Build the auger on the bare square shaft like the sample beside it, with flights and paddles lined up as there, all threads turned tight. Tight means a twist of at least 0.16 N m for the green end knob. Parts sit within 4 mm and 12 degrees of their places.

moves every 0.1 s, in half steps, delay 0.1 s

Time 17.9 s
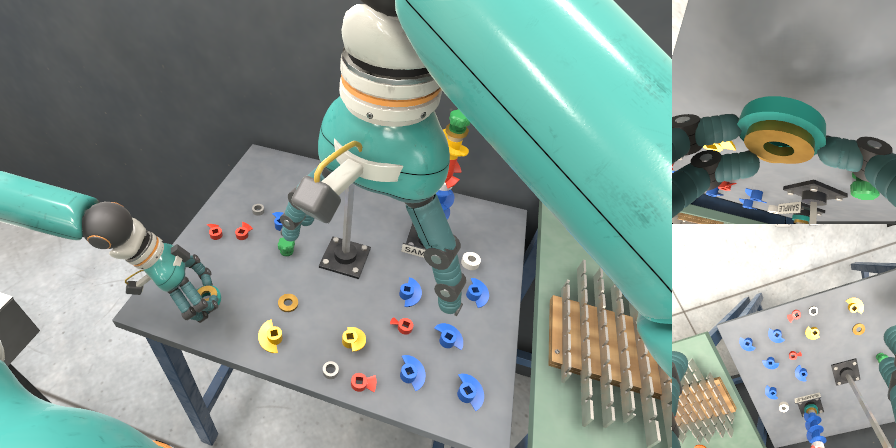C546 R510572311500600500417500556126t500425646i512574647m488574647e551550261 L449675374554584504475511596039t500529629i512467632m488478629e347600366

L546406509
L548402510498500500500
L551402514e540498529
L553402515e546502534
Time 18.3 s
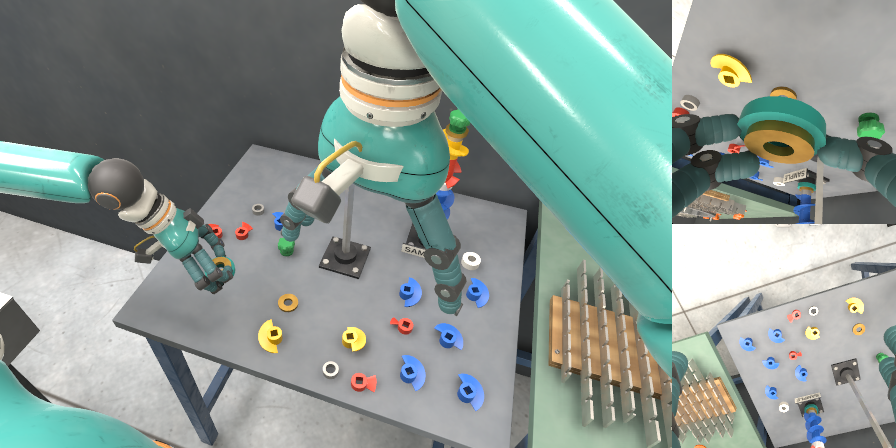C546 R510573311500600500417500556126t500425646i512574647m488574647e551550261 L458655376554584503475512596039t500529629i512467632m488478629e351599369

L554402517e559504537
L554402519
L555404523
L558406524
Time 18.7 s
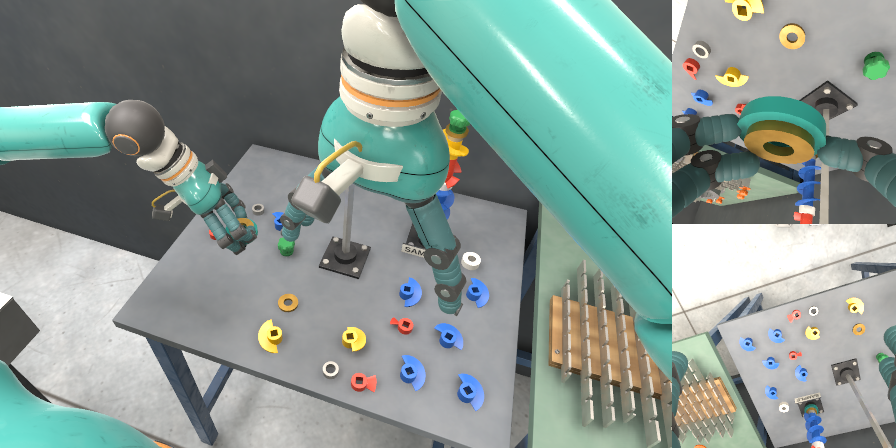C546 R510572311500600500417500556126t500425646i512574647m488574647e551551261 L470633379554584503475512596039t500529629i512467632m488478629e363599377

L559408528
L562412534
L564416539500498500500
L567422545e596466511
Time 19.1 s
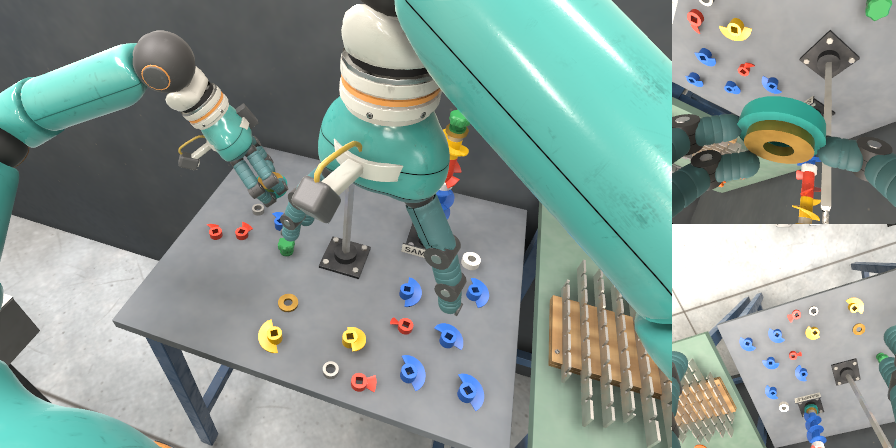C546 R510572311500600500417500556126t500425646i512574647m488574647e551551261 L483614385554584503475513596039t500529629i512467632m488478629e381597383

L574432553500500500500e594462503
L575446559500500500500e597470498
L576470565e596484494
L576488565e590488489
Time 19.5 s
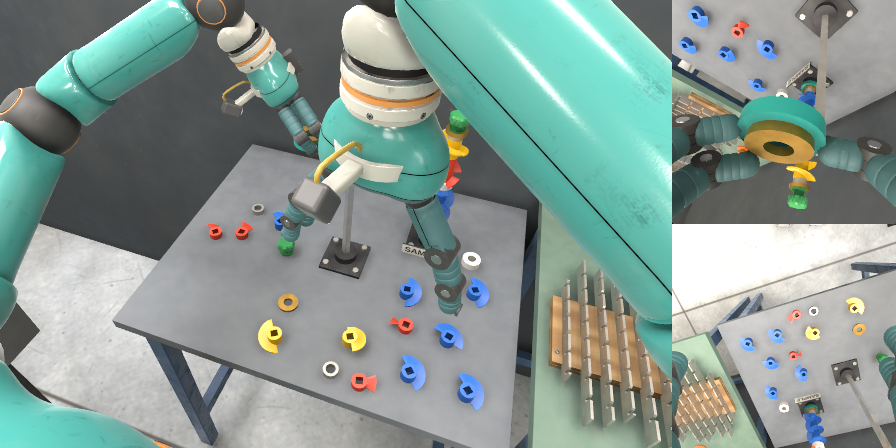C546 R510573311500600500417500556126t500425646i512574647m488574647e551551261 L499601397553585502475513596039t500529629i512467632m488478629e402591384

L566506555e573494487
L554516542e557496488
L538520529500498500500
L525510518
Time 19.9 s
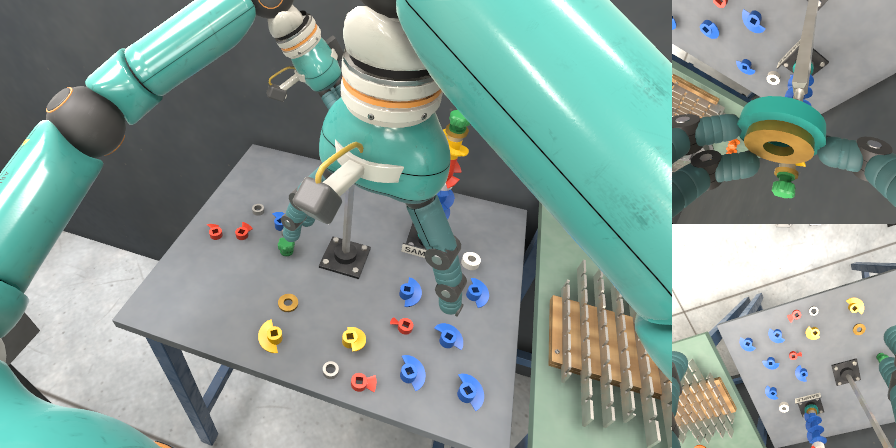C546 R510573311500600500417500556126t500425646i512574647m488574647e551551261 L512602407553585502475513596039t500529629i512467632m488478629e419589381

L513504509
L505502503t500494498i500511496
hold
hold
L496514501500500498500
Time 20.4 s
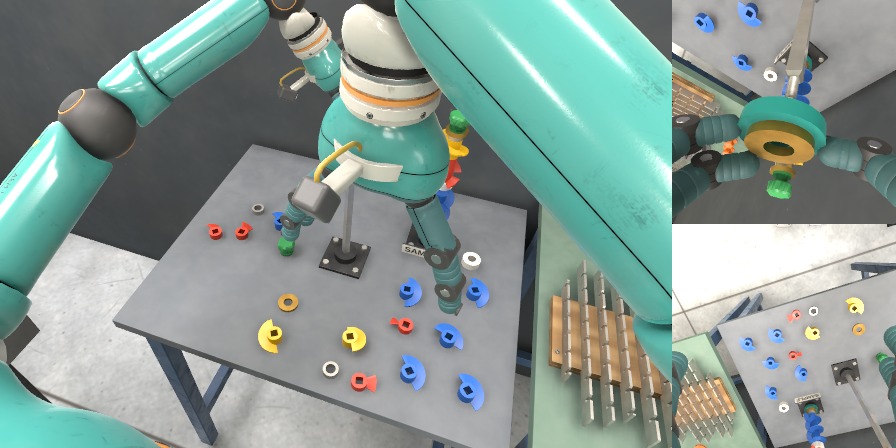C546 R510572311500600500417500556126t500425646i512574647m488574647e550551261 L515603409553585502474513596039t500529629i512468632m488478629e423588380

L494526501499500496500
L494532501
L498528500
L500528500498500500500
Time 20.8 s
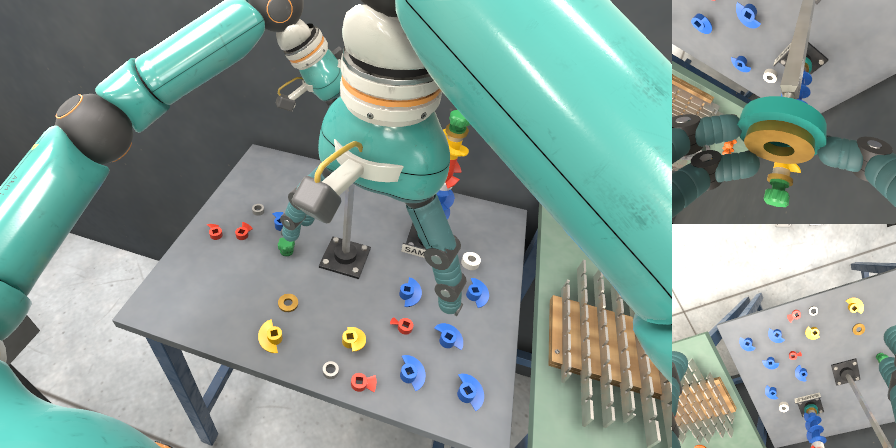C546 R510573311500600500417500556126t500425646i512574647m488574647e550551261 L514608409554584502475514596039t500529629i512468632m488478629e420592382

L500526500
L500526500
L498526500
L498526500
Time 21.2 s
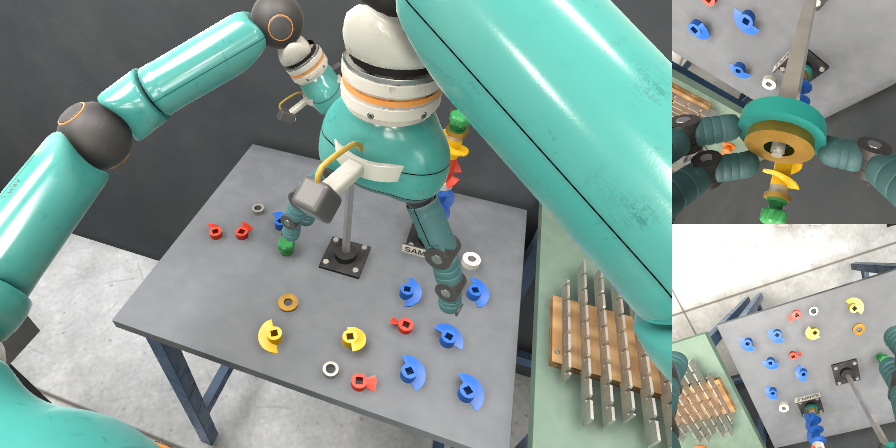C546 R510573311500600500417500556126t500425646i512574647m488574647e550551261 L514614409554584501475515596039t500529629i512468632m488478629e419595383

L500528500
L502536500
L500550500
L500570500
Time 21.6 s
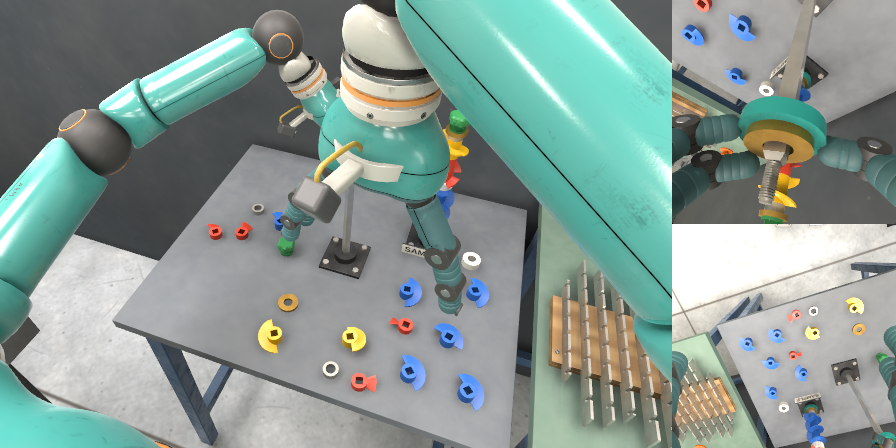C546 R510572311500600500417500556126t500425646i512574647m488574647e550551261 L514620409554584501474515596039t500529629i512468632m488478629e417599384

L500590500e483544506
L500602500e481546505
L500606500e482550503
L500610500e488554501
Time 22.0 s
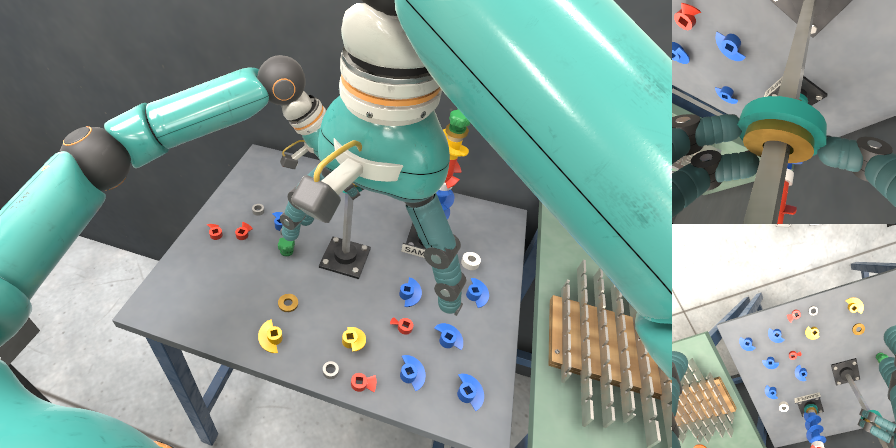C546 R510572311500600501417500556126t500425646i512574647m488574647e551550261 L514638409554584501475515596039t500529629i512468632m488478629e414608385

L502608500e491554498
L500610500e493554496
L500606500t500495498i500510497m500499500e497552495
L500596500t500497499i500508498m500497501e500546494
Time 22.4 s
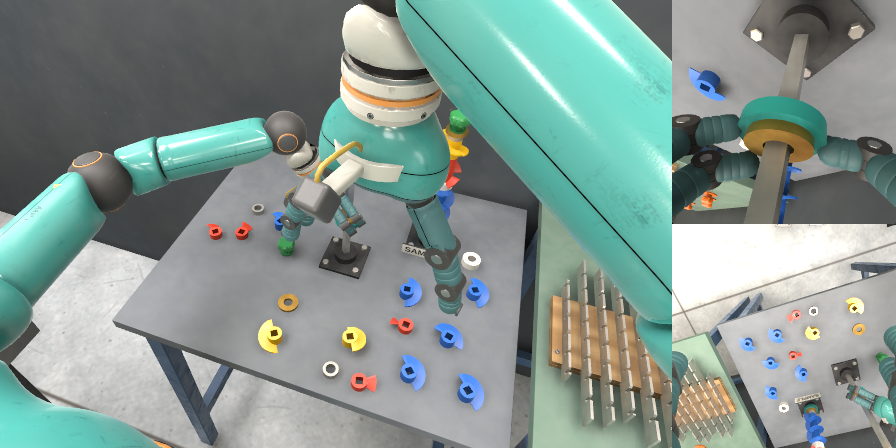C546 R510572311500600500417500556126t500425646i512574647m488574647e551551261 L514662409554584501475515596039t500529629i512468631m488478629e412620385

L500584498i500507498
L502558500i500508498
L500538500t500497499i500506498
L500518500t500499500i500502500m500501500
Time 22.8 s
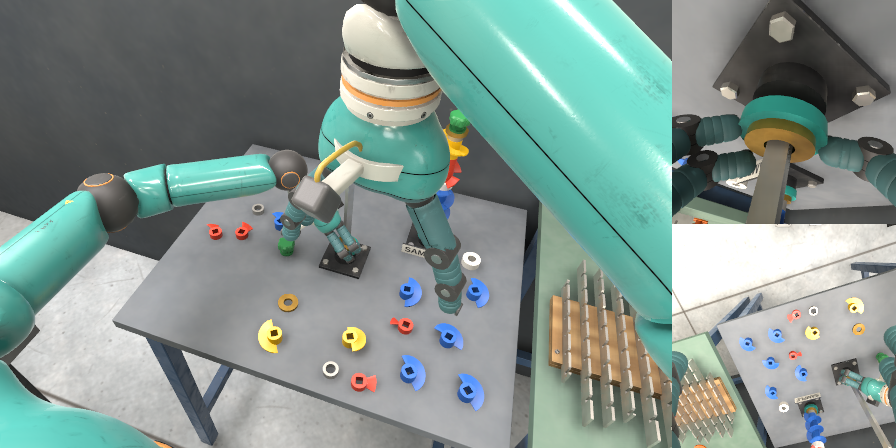C546 R510572311500600500417500556126t500425646i512574647m488574647e551551261 L514681409554584501475515596040t500529629i512468632m488475630e412630383

Lt500501500i500499501m500500499
Lt500502500i500498503m500498500
Lt500504500i500497505m500496500
Lt500505502i500496507m500495500
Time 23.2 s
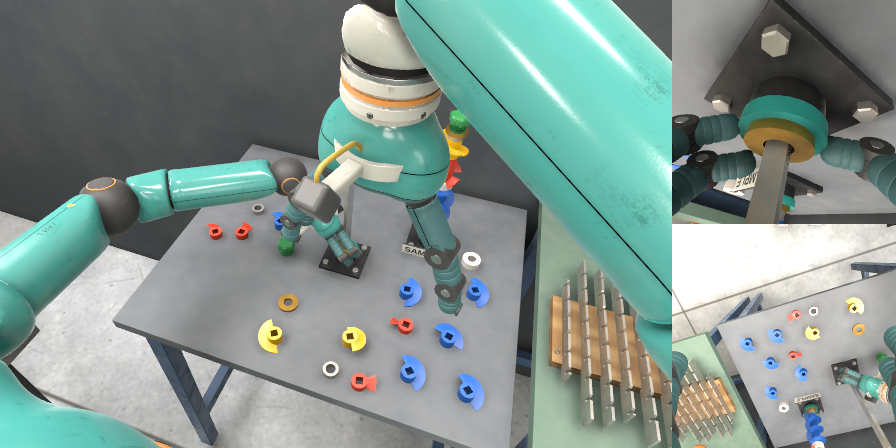C546 R510572311500600500417500556126t500425646i512574647m488574647e551551261 L514682409554584501475515596042t500530630i512466633m488475629e412630383

Lt500507507i500495508m500489508
Li500498502
Li500501498
Lt500500501m500498502
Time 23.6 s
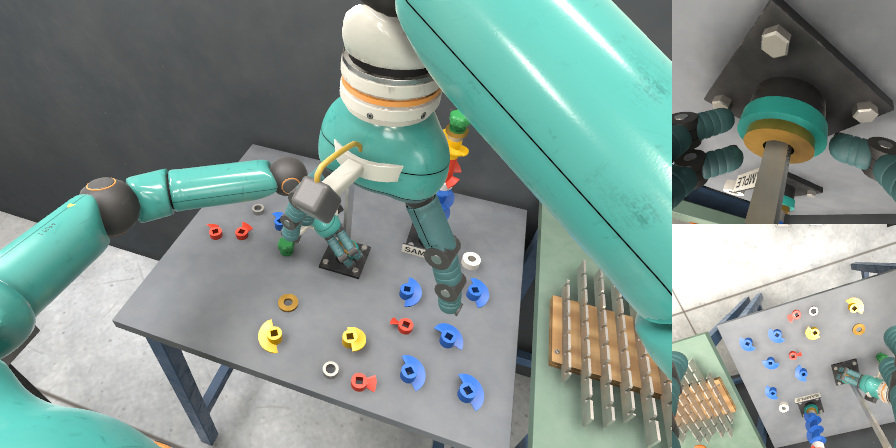C546 R510573311500600500417500556126t500425646i512574647m488574647e551551261 L514682409554584501474515596057t500538635i512461641m488465635e412630383

Lm500499501
hold
Lt500501500
hold
